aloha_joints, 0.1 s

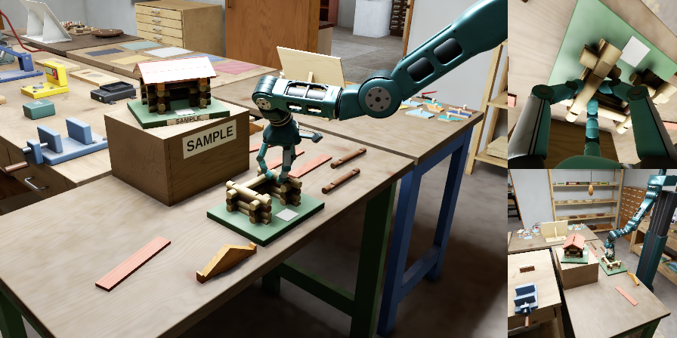R joints -19 39 52 -32 -101 -74, 558 117 88, 0 11 -99, 1 99 11, 24, tips 0 -23 153, 16 9 152, -17 10 151. Torso joints 824. Base. Camera -140 984 648, 60 -67 -44, -74 -67 1
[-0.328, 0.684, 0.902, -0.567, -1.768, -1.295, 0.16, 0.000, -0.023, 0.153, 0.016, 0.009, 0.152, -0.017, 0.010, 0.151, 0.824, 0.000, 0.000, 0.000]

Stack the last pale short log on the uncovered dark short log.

[-0.328, 0.684, 0.900, -0.566, -1.767, -1.294, 0.07, 0.000, -0.020, 0.152, 0.016, 0.008, 0.152, -0.016, 0.009, 0.151, 0.824, 0.000, 0.000, 0.000]
